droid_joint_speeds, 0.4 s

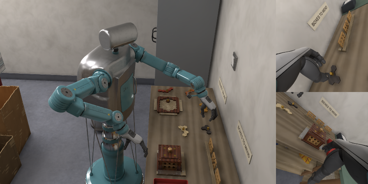R joints 27 110 -54 144 30 -38 78, 326 -372 105, 0 0 -100, 100 0 0, 96, tips 15 -12 123, 21 106 124, 4 106 125. L joints 70 13 -60 70 40 -69 31, 632 54 106, -1 -1 -100, -95 30 1, 34, tips 15 -22 125, 24 -71 126, 6 -72 125. Torso joints 339. Base. Camera 719 -1371 1136, -30 79 -53, 93 36 0

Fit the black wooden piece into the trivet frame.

[0.00, 0.00, 0.00, 0.00, 0.00, 0.00, 0.00, 0.00, 0.000, 0.000, 0.000, 0.000, 0.000, 0.000, 0.000, 0.000, 0.000, -0.13, -0.09, -0.01, -0.42, 0.03, 0.40, -0.30, 0.71, 0.000, -0.007, 0.000, 0.000, -0.002, -0.001, 0.002, -0.001, 0.000, 0.000, 0.000, 0.000, 0.000]
